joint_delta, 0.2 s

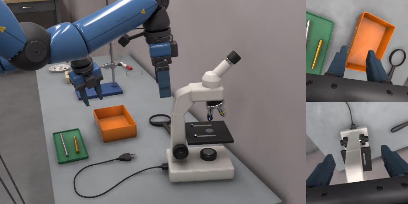R joints -31 37 70 -3 -103 31, 581 72 1068, 8 0 -100, 1 100 0, 94. L joints 6 -15 114 -17 -90 -72, 365 311 941, 11 31 -94, 89 39 23, 40. Torso joints 835. Base. Camera 488 -797 1411, 7 91 -41, 100 -9 -3

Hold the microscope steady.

R505509490496506495500 L452502485488524461500 B500500500
